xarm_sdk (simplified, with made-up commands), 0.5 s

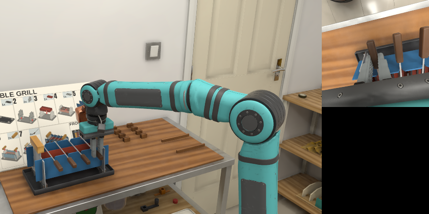R 608 290 126, 0 0 -100, -6 100 0, 13. Camera -498 699 742, 81 -48 -35, -50 -87 6
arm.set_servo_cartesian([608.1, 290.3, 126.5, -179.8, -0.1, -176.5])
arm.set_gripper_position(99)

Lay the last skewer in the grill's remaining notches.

arm.set_servo_cartesian([607.7, 289.9, 120.3, -179.8, 0.0, -176.5])
arm.set_gripper_position(0)
